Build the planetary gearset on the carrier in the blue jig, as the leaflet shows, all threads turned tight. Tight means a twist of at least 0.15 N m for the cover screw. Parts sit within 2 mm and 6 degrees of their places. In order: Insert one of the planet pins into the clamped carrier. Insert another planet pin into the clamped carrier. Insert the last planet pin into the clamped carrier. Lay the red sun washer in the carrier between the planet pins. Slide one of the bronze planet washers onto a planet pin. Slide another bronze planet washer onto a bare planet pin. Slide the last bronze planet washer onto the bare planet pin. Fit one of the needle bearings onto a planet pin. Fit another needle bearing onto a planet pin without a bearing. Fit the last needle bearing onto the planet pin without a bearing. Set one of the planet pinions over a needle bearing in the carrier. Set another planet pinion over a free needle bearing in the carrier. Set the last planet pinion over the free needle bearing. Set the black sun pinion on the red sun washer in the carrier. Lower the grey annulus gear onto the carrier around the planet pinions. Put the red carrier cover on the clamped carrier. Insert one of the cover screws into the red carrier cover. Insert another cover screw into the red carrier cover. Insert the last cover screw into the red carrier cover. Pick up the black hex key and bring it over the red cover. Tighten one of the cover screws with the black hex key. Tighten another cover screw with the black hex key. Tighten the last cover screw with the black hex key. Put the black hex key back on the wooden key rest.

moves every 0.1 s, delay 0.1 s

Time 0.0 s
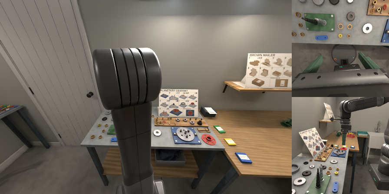C529 R477614379500600500600500510110e492520295

hold
B499496500
B498485500
B497471500
B495458500
B494448500
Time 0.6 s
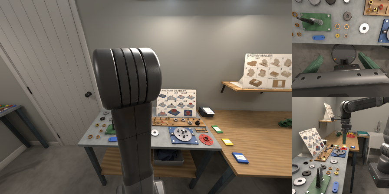C529 R478614379500600500600500510110e493520295

B493443500
B493441501
B493444501
B494450500
B495459500
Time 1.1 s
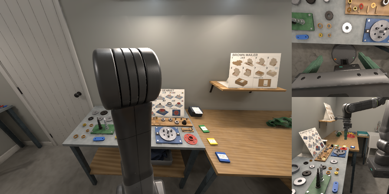C529 R477614379500600500600500510110e492519295

R498500500 B496471500
B498486500
hold
hold
hold
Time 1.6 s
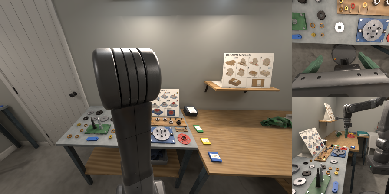C529 R477614379500600500600500510110e493520295

hold
hold
hold
hold
R506507514500508500460
R511515529500516500460
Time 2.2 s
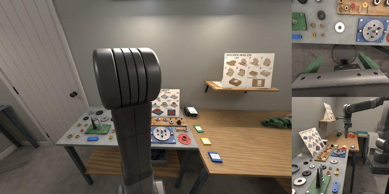C529 R477614380500600500600500508110e492520298

R514521540500520500460
R516522544500523500500
R517523545501524500500
R518523545501524500460
R517522545501524500463
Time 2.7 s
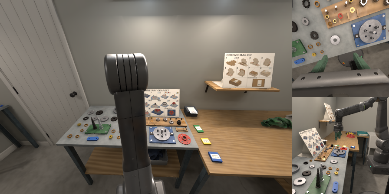C529 R485626402500600499594500467070e488526323

R517522545501524500500
R517523544501524500500
R517523544500524500500
R517522544500523499500
R517522542501523499500
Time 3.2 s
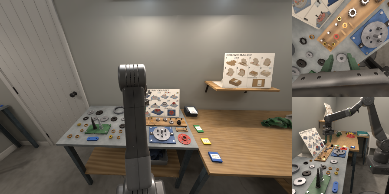C529 R495639427500600499570499428033e489539348

R513520535501519500500
R509518525501513500500
R504512512501507500500
R501506503
R500502499
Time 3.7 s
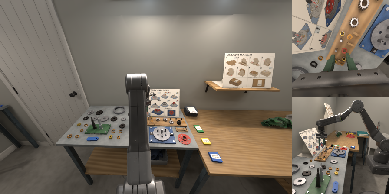C529 R500648441500600499549499413033e490548359

hold
hold
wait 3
R500499498
hold
hold
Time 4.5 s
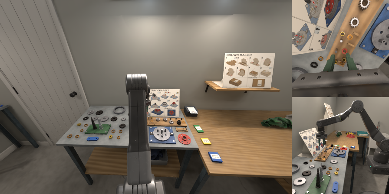C529 R500649441500600500549500413033e490548359

hold
R505510500500500500494
R511522502500499500500
R514529504
R514531504
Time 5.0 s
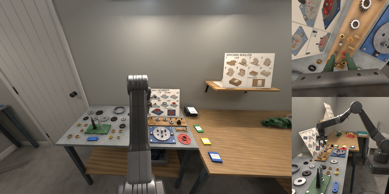C529 R504657442500600500550500413033e492552363

R512531503501499500500
R510529502
R505523500
R501516499
R499507499
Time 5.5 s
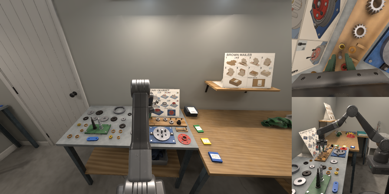C529 R508671443500600500551500414027e494558368

hold
hold
R500499499500500500473
hold
hold
hold
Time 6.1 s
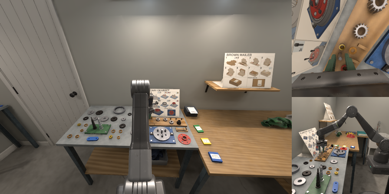C529 R508672444500600500551500414011e494559369

hold
hold
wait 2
R500481499
R501463498
R506455491
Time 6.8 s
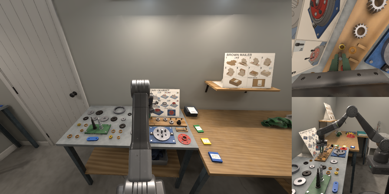C529 R508667443500600500551500414011e494555366

R512458481
R521472469
R529488458
R532495454
R532495454
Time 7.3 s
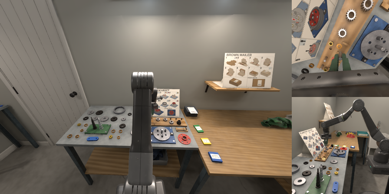C529 R519652428500600501551501414011e500541351

R532496455
R530499457
R523510466
R515522477
R507529489
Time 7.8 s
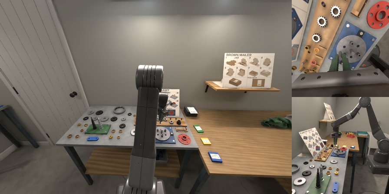C529 R534654408499600501551501414011e506536343

R502527496
R499517499
R499508499
R499502499
hold
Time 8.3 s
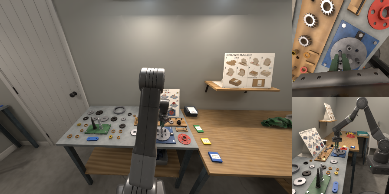C529 R535664406500600500551500414011e507539347

hold
R500500499
hold
R499501499
R498502499
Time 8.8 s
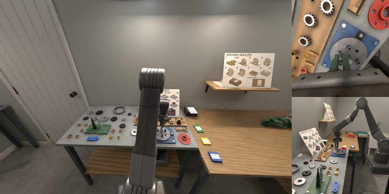C529 R535665406500600500551500414011e507539348

R498503499
R499504499
R500505499
R500505499
R499505499
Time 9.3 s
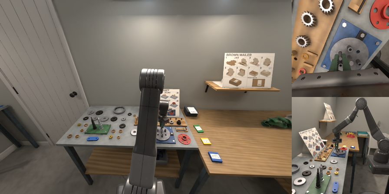C529 R535668406500600500551500414011e507540349

R499505499
R500505499
hold
hold
R499500499500499499510
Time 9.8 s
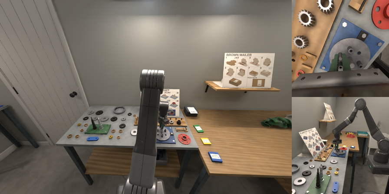C529 R535670406500600500551500414011e508542351

hold
R499500499500500500500
hold
hold
R500499499
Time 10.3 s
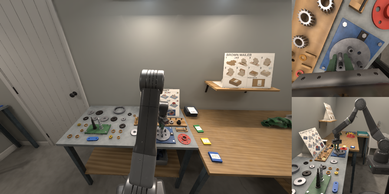C529 R534670406500600500551500414021e508542351

hold
hold
hold
hold
R499484499
R497470501500500500506
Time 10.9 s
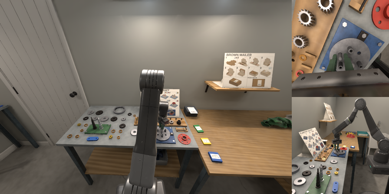C529 R535668406500600500551500414021e507541349

R488470510
R477479520
R469490529
R465500531
R464504532
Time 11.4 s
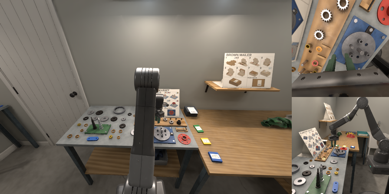C529 R524658416500600500551500414027e502539348

R465504532
R465505532
R465505532
R465505532
R466505530
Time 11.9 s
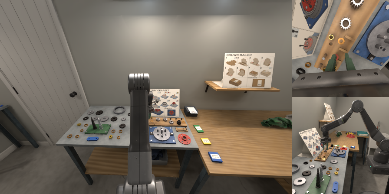C529 R503662436501600500551499414027e491550361

R472508524
R481510517
R491508508
R498505502
R500502499
